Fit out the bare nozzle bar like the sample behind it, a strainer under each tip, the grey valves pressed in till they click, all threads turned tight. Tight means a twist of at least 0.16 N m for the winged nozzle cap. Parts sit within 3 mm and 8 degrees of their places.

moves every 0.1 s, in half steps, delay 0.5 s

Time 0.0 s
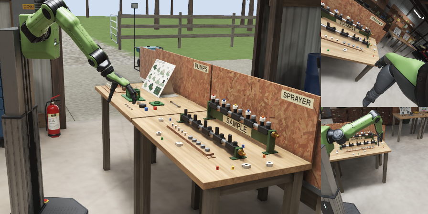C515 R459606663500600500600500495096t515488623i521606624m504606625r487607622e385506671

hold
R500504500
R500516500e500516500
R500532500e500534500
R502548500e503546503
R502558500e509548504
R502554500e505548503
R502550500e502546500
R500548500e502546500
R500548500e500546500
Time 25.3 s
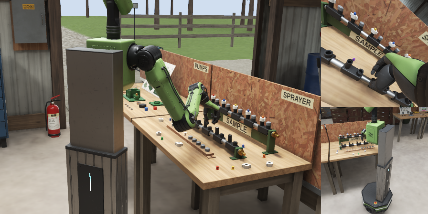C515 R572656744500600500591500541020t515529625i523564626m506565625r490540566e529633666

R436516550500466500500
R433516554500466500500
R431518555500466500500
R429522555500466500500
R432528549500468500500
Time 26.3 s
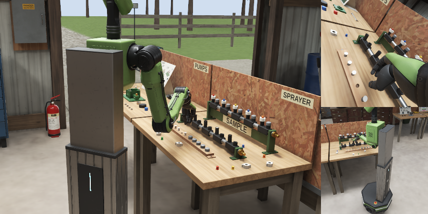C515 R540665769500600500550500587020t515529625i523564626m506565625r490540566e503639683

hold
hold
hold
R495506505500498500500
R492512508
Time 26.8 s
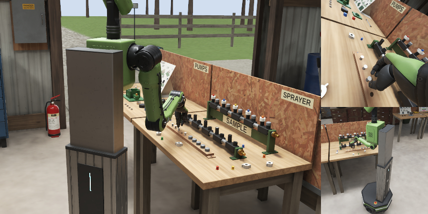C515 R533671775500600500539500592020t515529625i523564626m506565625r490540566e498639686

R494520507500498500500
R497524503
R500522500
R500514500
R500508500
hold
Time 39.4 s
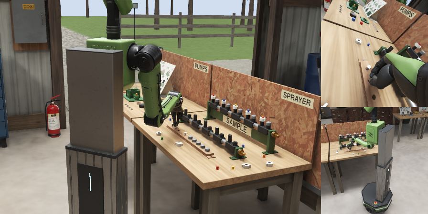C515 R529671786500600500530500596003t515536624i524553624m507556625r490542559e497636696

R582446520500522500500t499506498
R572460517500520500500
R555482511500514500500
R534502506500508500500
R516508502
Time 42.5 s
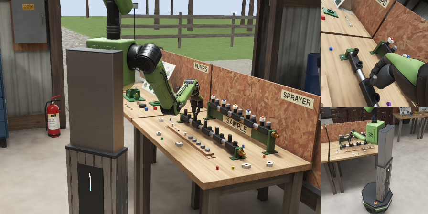C515 R558657795500600500554500584003t515536624i524553625m506556626r490542558e517625708

Rr500499506
Rr500499504
Rr500499503
Rr500500502
hold
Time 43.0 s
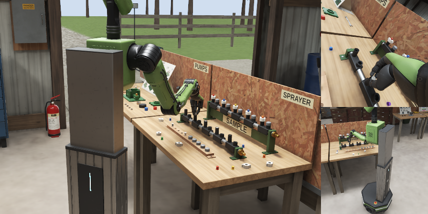C515 R558657795500600500554500584015t515531624i524561625m506562626r490541560e517625708

hold
R498486493t500492500i500508500m500508499
R496474483t500491500
R491482453500506500500i500507500m500507500
R485498424500510500500
R481516401500512500500
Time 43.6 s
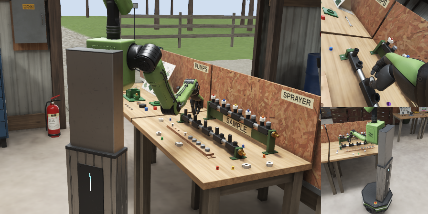C515 R558657795500600500554500584017t515531624i524563625m506563626r490540566e517625708

R479526392500512500500
R477532392498512501500
R479532392498514501500
R479534392500514500500
R478534394500512500500
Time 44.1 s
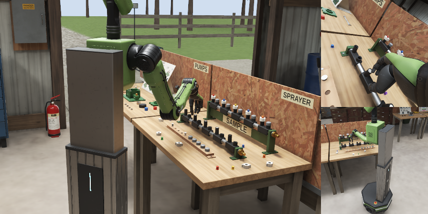C515 R555655781500600501559499581034t515522624i524572625m506571625r490540566e516632696

R480534403498510500500
R483534416498508500500
R487532441
R492526467
R495516486
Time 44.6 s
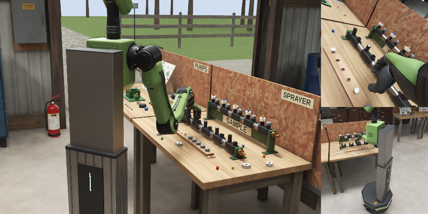C515 R549664752500600501568499573034t515522624i524572625m506571625r490540566e512639667

R499506496
hold
hold
hold
R501506506500500500500
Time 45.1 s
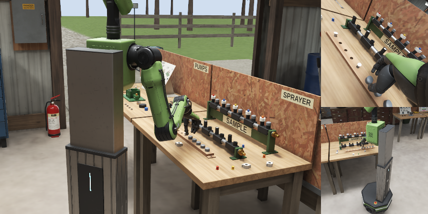C515 R547671738500600500570500571034t515522624i524572625m506571625r490540566e510639651

R502512511500498500500
R502520509
R501524504500498500500
R500522502500498500500
R500514500500498500500
R500508500
hold
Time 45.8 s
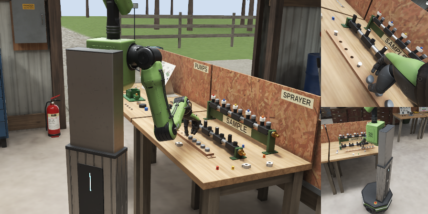C515 R547672740500600500570500572034t515522624i524572625m506571625r490540566e510639652

hold
Rt500505500i500496500m500495500
Ri500495500
Rt500505500i500495500m500494500
Rt500504500i500495500m500494500
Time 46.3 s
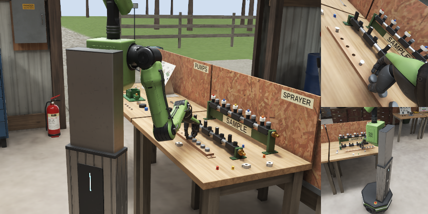C515 R547677740500600500569500573034t515522624i524572625m506571625r490540566e509639652

Rt500504500i500495500m500494500
Rt500504500i500495500m500497500
Rt500499500i500494500m500500499
Rt500502500i500499500m500497499
Rt501513497i499495498m500492497r500500499
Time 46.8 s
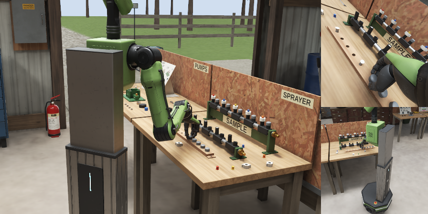C515 R547677740500600500569500573023t515527624i524566625m506565626r490540566e509639652

Rt502522493i498492497m499489496r500500497
Rt502522493i498491497m499489496
Ri498490497m499488496r500500497
Rr500500497
Rm500488495
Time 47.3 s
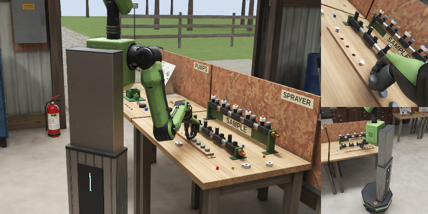C515 R547676740500600500569500573019t515528625i524562626m506563626r490540566e509639652

Rt501521493r500500497
R500498500t501522492i499489496r500501497
R500486500t501523492
R500474502500502500500i498489496m500488494r500501497
R502464509500504500500t501524492m500487494r500501498
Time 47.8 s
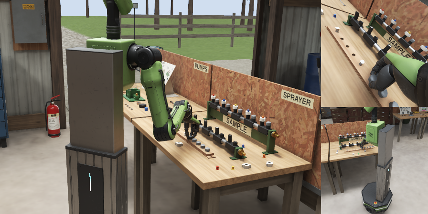C515 R547676740500600500569500573017t516529624i523561626m506562626r490540561e509639652

R507462520t501524491
R517460547t501525491i498488496r500501499
R528460573t501526491r500501499
R535460587m499486494
R536464591500496500500t502527490
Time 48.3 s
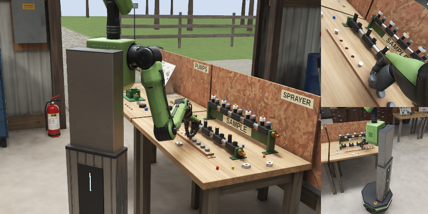C515 R547672741500600500570500572017t516529624i524561625m506562626r490542557e510639653

R536464591
R536466589500494500500t502529489i497487495m499485493
R534470582500494500500
R530480571500494498500
R523492551502496499500
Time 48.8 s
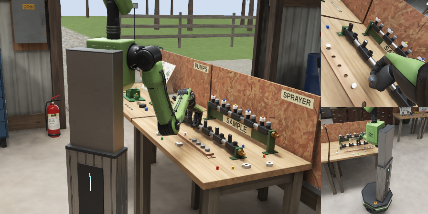C515 R554662759500600500569500572016t515529624i524561625m506562626r490543556e515638675

R513502532
R505504514
hold
hold
hold
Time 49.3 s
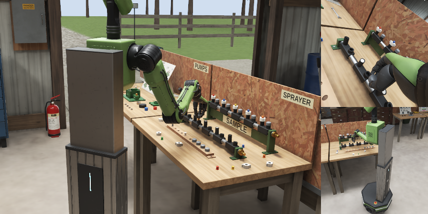C515 R563656778500600499566501575016t515530624i523561625m506562626r490543556e520630695

hold
R499506512500496500500
R499512522500494500500
R500514518
R501514506
R500514500
R499518498500498500500
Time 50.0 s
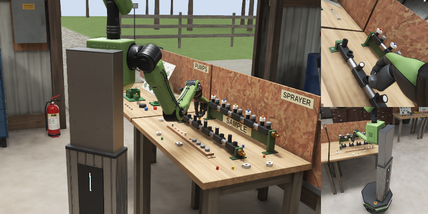C515 R563657781500600500565500576016t515530624i523561625m506562626r490543556e520629697

R499522498
R500526498
R500530498
R501530496
R501534496
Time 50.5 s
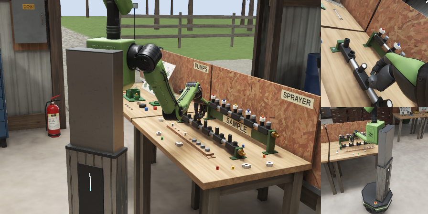C515 R563660783500600500563499577016t515530624i523561625m506562626r490543556e520629699

R501536496
R501534496
hold
R501530496
hold
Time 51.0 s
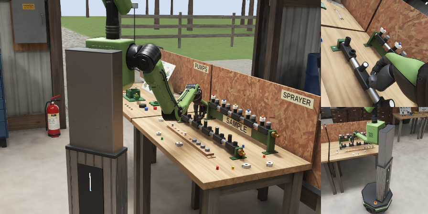C515 R563662783501600501563498578016t515529624i523560625m506561625r490543556e519629698

R501526496
R500512498
R500500500t502522493i499490497m500489496
R500498500t501508498i500496499m500496498
Rt500499500i500501500m500501500
Rt500498500i499502500m500502500
Rt500497500i499503500m500503500
Rt500496500i499504500m500504500
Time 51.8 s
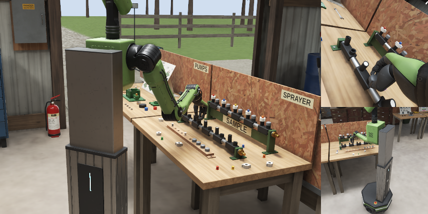C515 R563663783500600501563499578016t515529624i523561625m506562625r490543556e519630698

Rt500496500i500507500m500506500r500498504
Rt500498500i500505500m500504500r500499505
Rr500499505
Rt500501500r500499506
Rr500499505
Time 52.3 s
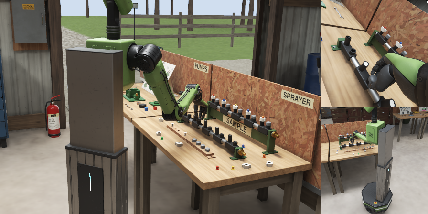C515 R563663783500600500563500578023t515526625i523564625m506565626r490543556e519629698

Rr500499504
hold
hold
R500480500t500498500i501502500m500502500
R499460498500502500500
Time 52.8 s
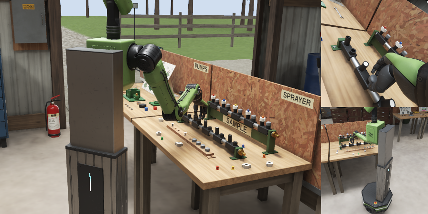C515 R563663783500600500563500578030t515524625i523569625m506569626r490541563e519629698

R497448485500504500500
R492450463500508500500i500501500
R487470435500510500500
R480496411500514500500
R477518400500514502500
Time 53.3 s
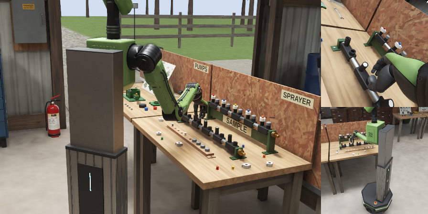C515 R563659783500600500564500577033t515523625i524571625m506571626r490540566e520629699

R477528398498514501500
R477534398498514501500
R479536400500514500500
R479536400500514500500
R479536400500512500500
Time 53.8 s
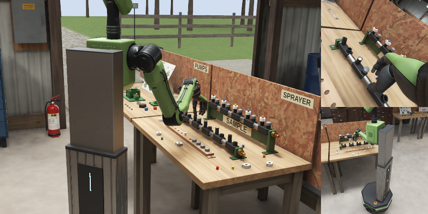C515 R559653765500600501571499570034t515522625i524572625m506571626r490540566e520634684

R480538411
R482540428
R489538454498500501500
R494532476498498501500
R498518491
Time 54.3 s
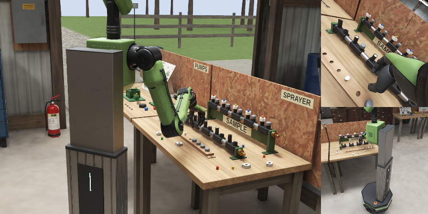C515 R554662739500600501579499561034t515522625i524572625m506571626r490540566e518637654

hold
hold
hold
hold
R501506506
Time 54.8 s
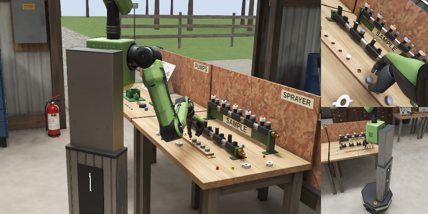C515 R551671727500600500579500561034t515522625i524572625m506571626r490540566e516634640

R503514511500498500500
R504522509500496500500
R501524504500496500500
R500520500500496500500
R500514500
hold
R500502500
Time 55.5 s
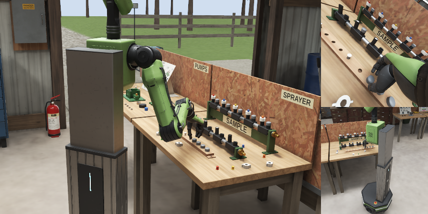C515 R552673729500600500578500562034t515522625i524572625m506571626r490540566e516635642

hold
Rt500506500i500495500m500494500
hold
Rt500506500i500494500m500494500
Rt500505500i500494500m500494500
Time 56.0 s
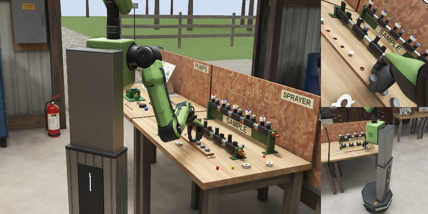C515 R552676729500600500577500564034t515522625i524572625m506571626r490540566e515635642

Rt500505500i500494500m500494500
Rt500500499i500494500m500499499
Rt500507498i499497499m500496498
Rt501518494i498493497m500491496r500500498
Rt503527491i498489496m500487495r500500497
Rt502522493i499491497m500490496
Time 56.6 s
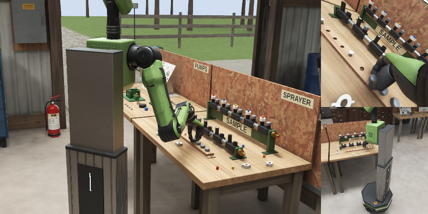C515 R552676729500600500577500564020t515529625i524564626m506564626r490540566e515635641

Rm499489495r500500497
Rr500500497
Rt502522493i498490497
Rt502522492r500501497
Rt502523492i498490496m500488495
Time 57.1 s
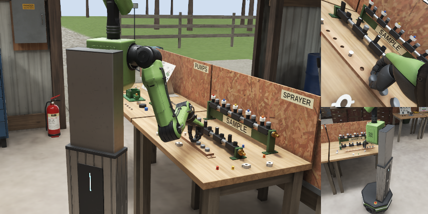C515 R552676729500600500577500564017t515530624i524562625m507563626r490540563e515635641

R500494502i498489496r500501497
R500480502500502500500t502524492
R503468503500506500500t503524491m499487495r500501498
R508462508500510500500t503525491
R523456524500514500500i498488496r500501499
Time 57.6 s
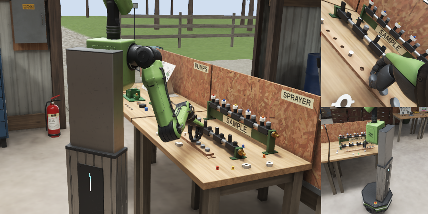C515 R552676729500600500577500564017t515531624i524562625m506563625r490541559e515635641

R543452541500518500500t503526490m500487494
R561452556500518500500
R567454564500518500500
R565458561500514500500
R559464553500510500500
